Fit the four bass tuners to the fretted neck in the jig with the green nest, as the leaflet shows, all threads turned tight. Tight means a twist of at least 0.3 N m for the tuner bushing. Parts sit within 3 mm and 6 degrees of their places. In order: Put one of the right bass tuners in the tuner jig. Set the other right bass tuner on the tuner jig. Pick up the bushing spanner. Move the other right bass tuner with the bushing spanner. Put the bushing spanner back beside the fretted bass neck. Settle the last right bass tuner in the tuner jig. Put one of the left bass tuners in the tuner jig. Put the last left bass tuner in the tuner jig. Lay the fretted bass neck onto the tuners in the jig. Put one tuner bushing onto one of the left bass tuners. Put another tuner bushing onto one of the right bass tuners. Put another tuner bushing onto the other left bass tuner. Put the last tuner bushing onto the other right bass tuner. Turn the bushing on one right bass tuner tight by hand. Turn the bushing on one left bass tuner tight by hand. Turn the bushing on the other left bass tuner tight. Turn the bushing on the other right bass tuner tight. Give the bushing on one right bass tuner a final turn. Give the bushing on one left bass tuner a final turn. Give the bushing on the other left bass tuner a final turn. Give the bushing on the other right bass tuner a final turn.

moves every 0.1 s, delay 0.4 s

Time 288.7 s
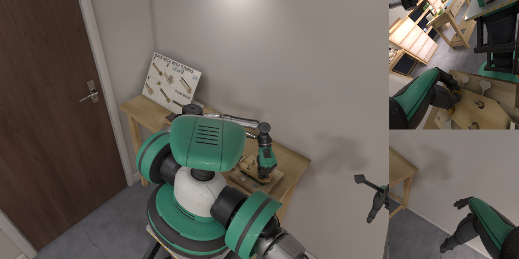C541 R656705377500600500567500574096t515489623i524605624m506605625r490540566l479539559e596681291 L579744449500600500497500600008t517466625i524443625m506441625r489457556l478458551e500691486

Lt499482494i498508497m500509496
Lt499492498i499503499m500504498
Lt500501500i500499500m500499500
hold
Lt500501500i500498500m500498500
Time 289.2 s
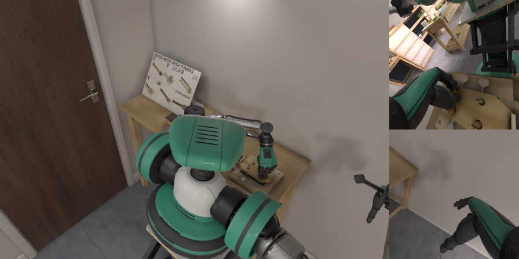C541 R656705377500600500567500574096t515489623i524605624m506605625r490540566l479539559e596681291 L579744449500600499499501600009t517466625i524443625m506441625r489457556l478458551e500691486

Lt500501500i500498500m500498500
Lt500504499i500495500m500495500
Lt499510499i500488500m500490500r500501504l500501501
Lt498511499l501502505
Lt498507500r500502507l501501504
Lt499501500l500500504
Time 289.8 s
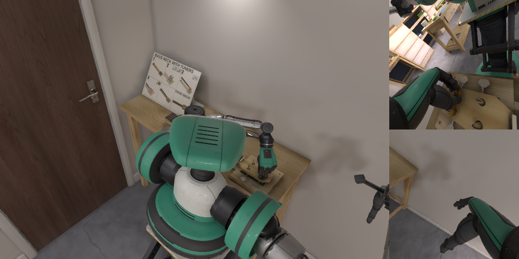C541 R656705377500600500567500574096t515489623i524605624m506605625r490540566l479539559e596681291 L579744449500600500499500600016t517470625i524440625m506438625r489457556l478458551e501691485

Lr500499503l501501504
L499498500r500500502l501501504
L498485504500497500500r500500502e495489504
L497468511501492500500
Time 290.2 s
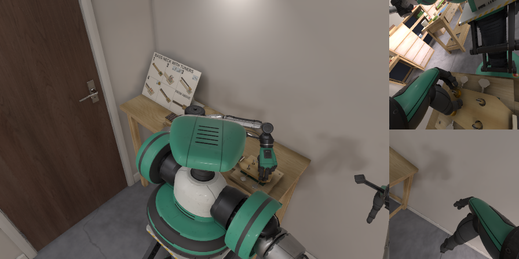C541 R656705377500600500567500574096t515489623i524605624m506605625r490540566l479539559e596681291 L579744449500600500499500600035t515479624i524429625m506429625r490459563l478460555e501691485

L492467525501481500500
L486479539500470500500r500501501
L482492550500462500500e447493517
L481497552500460500500e446493513
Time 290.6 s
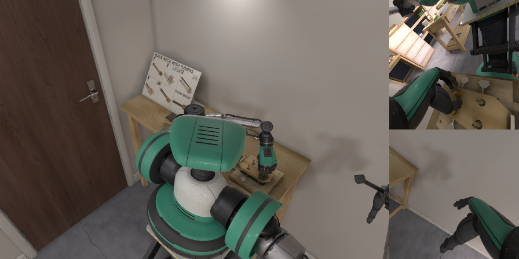C541 R656705377500600500567500574096t515489623i524605624m506605625r490540566l479539559e596681291 L578736451500600500491500600033t515478624i524429625m506429625r490459565l479461559e498688487

L482500551500461500500e449493509
L482501551500461500500e453495505
L483500551500461500500e457495502
L482498551501461500500e460493499
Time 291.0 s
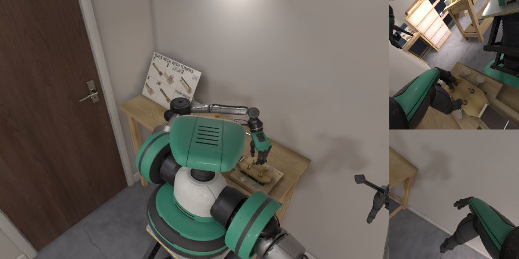C541 R656704377500600500567500574096t515489623i524605624m506605625r490540566l479539559e596681291 L571733471500600500443500582033t515478624i524429625m506429625r490460566l479461559e479684493

L481501551501461500500e465494497
L482499551501461500500e470493496
L482500551500461500500
L483500550500461500500
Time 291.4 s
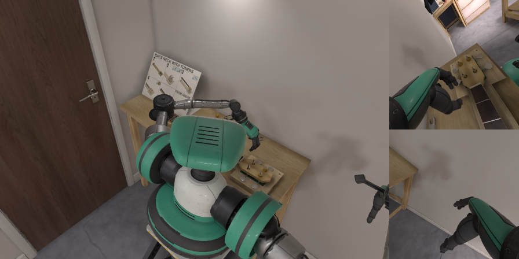C541 R656705377500600500567500574096t515489623i524605624m506605625r490540566l479539559e596682291 L564733489500600500412500547033t515478624i524429625m506429625r490460566l479461559e462682494

L483500551502460499500
L482500551503460498500
L482500551504460496500
L482500551504461495500e494496498
